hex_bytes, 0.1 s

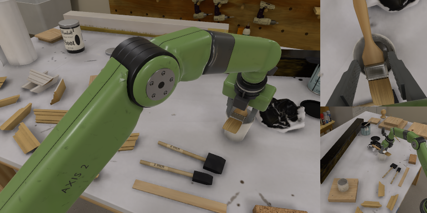R 228 410 465, 14 94 32, 81 8 -58, 52. Camera 504, 0 64 77, 100 0 0

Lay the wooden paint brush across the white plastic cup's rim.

800800800800800800802
